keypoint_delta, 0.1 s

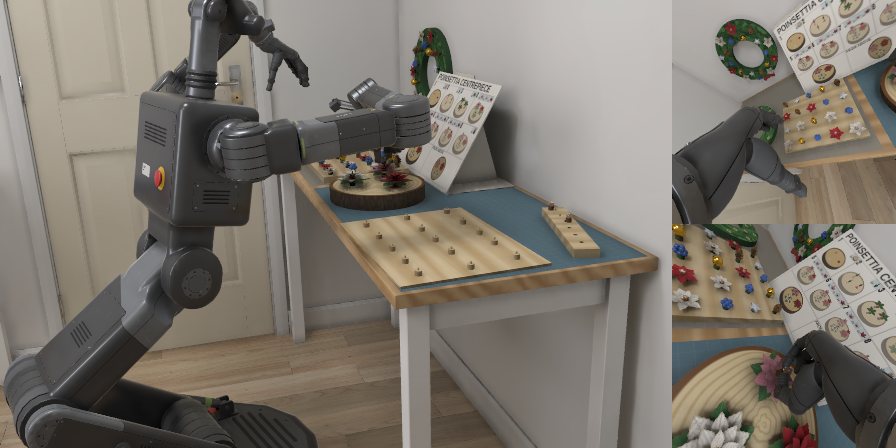R 107 426 1839, 3 100 4, 51 -5 86, 1, tips 17 34 106, 18 57 108, 7 44 66, -10 42 59, -21 41 53. L -150 237 2070, 0 100 0, -85 0 -52, 96, tips 15 12 123, 21 -106 124, 4 -106 125, -13 -107 122, -28 -104 102. Base. Camera 501, -2 30 95, 100 5 0

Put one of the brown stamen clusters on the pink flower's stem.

R501502500502500503497500495t501501499i500497499m500500500r500499501l500500500 L500500500500500500500500500 B500500500
